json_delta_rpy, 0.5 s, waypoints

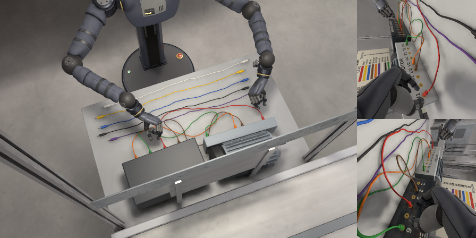R 708 -198 92, 75 -19 -63, 21 98 -3, 8, tips 15 31 125, 16 63 126, 6 43 74, -10 41 66, -21 39 59. L 723 338 90, 75 17 -63, -19 98 4, 9, tips 15 -30 124, 16 -63 125, 6 -44 74, -10 -40 66, -22 -39 59. Base. Camera 1278 -254 1688, -36 11 -93, 33 94 -2

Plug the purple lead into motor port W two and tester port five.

{"right": {"position": {"x": -37.3, "y": -73.3, "z": 1.9}, "rotation": {"roll": 3.1, "pitch": -2.0, "yaw": -32.8}, "thumb": {"thumb_x": -0.2, "thumb_y": -0.1, "thumb_z": 0.0}, "index": {"index_x": -0.4, "index_y": -0.6, "index_z": 0.2}, "middle": {"middle_x": -0.1, "middle_y": -0.1, "middle_z": -0.6}, "little": {"little_x": 0.2, "little_y": 0.0, "little_z": 0.1}}, "left": {"position": {"x": -47.3, "y": 11.1, "z": 3.1}, "rotation": {"roll": -3.2, "pitch": -1.9, "yaw": 31.7}, "grip": 0.08, "thumb": {"thumb_x": 0.0, "thumb_y": -0.4, "thumb_z": 0.0}, "index": {"index_x": -0.2, "index_y": 0.0, "index_z": 0.0}, "middle": {"middle_x": 0.0, "middle_y": 0.1, "middle_z": 0.0}, "ring": {"ring_x": 0.0, "ring_y": 0.1, "ring_z": 0.0}, "little": {"little_x": 0.4, "little_y": 0.0, "little_z": -0.4}}, "base": {"forward": 0.1, "left": 0.0, "turn_left": 0.0}}
